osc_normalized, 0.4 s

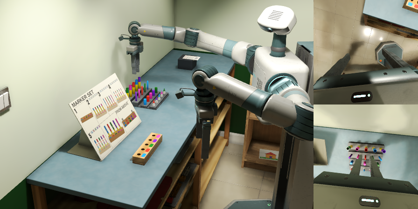R 691 -583 977, 0 1 -100, -44 -90 -1, 28. L 445 452 1082, 0 0 -100, 0 -100 0, 128. Base. Camera 655 1699 1836, -3 -90 -43, -100 4 0

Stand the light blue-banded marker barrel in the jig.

[-0.011, -0.227, -0.158, 0.003, 0.006, -0.104, 0.56, 0.000, -0.002, 0.001, 0.000, 0.000, 0.000, -1.00, 0.000, 0.000, 0.000]
